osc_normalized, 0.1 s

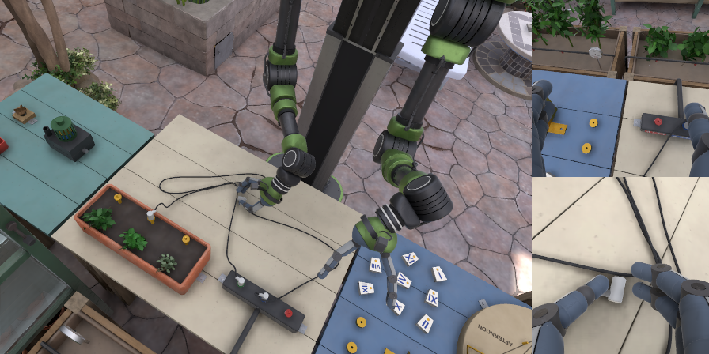R 492 -77 35, 17 -69 -71, -76 -54 35, 22, tips 0 -20 145, 12 19 146, -12 19 147. L 676 304 302, 75 19 -63, 13 -98 -14, 126, tips 0 75 145, 12 -74 147, -12 -74 147. Base. Camera 1002 154 1006, -53 -18 -83, -51 85 14

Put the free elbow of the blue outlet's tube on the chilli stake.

[0.004, -0.002, -0.022, 0.000, 0.000, 0.000, 0.64, 0.000, 0.000, 0.000, 0.000, 0.000, 0.000, 0.000, 0.000, 0.000, 0.000, 0.000, 0.000, 0.000, 0.000, 0.000, -1.00, 0.000, 0.000, 0.000, 0.000, 0.000, 0.000, 0.000, 0.000, 0.000, 0.000, 0.000, 0.000]
